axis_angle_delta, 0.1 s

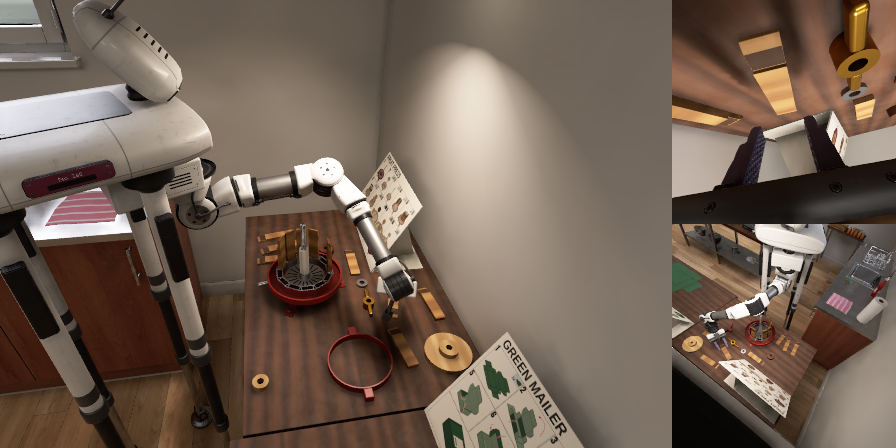R 684 -349 848, 53 47 -71, -66 75 0, 44. Base. Camera -54 -949 1730, 52 64 -57, 78 -63 2

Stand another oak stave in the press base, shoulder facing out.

position: 0.0 0.0 -0.5; rotation: -0.79 0.26 0.56 0.1
base: 0.0 0.0 0.0
